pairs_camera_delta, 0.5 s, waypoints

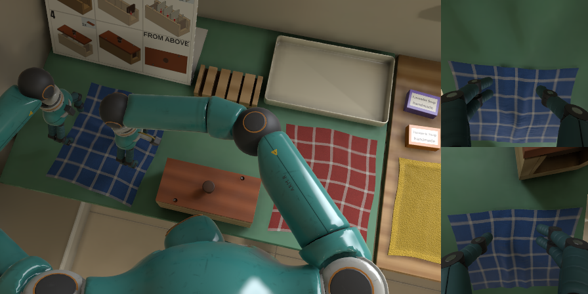R -216 -5 1119, 0 31 95, -34 89 -29, 73, tips 0 -45 145, 12 44 147, -12 44 147. L -390 -63 1137, 0 30 95, 33 -90 28, 72, tips 0 45 146, 12 -44 147, -12 -44 146. Base. Camera 1121, -1 -31 -95

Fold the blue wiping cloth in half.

R: position x=+4 y=+12 z=+39 rotation rx=+0.1 ry=+0.3 rz=+0.4 grip=+1 thumb thumb_x=+0 thumb_y=+0 thumb_z=+0 index index_x=+0 index_y=+0 index_z=+0 middle middle_x=+0 middle_y=+0 middle_z=+0 | L: position x=+6 y=+13 z=+41 rotation rx=-0.4 ry=+0.4 rz=+0.2 grip=+1 thumb thumb_x=+0 thumb_y=+0 thumb_z=+0 index index_x=+0 index_y=-1 index_z=+0 middle middle_x=+0 middle_y=+0 middle_z=+0 | base forward=+0 left=+0 turn_left=+0.0
